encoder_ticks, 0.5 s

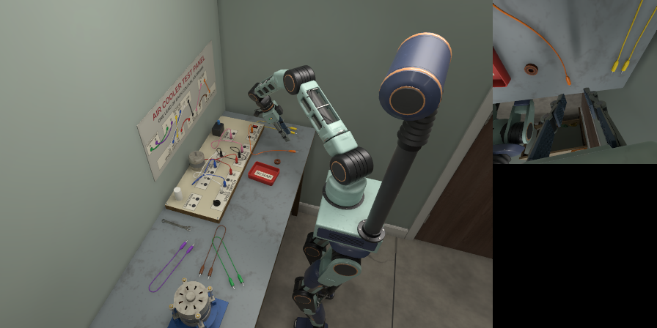R joints 43 60 2 73 -28 71 -38, 341 -429 107, -52 -10 -85, 20 -98 -1, 44. Torso joints 430. Base. Camera 90 861 1245, 24 -65 -72, -95 -32 -2
2534,2725,2075,2882,1724,2852,1621,44,430,0,0,2048

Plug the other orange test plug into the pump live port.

2467,2892,2013,2745,1696,3008,1677,44,430,0,0,2048
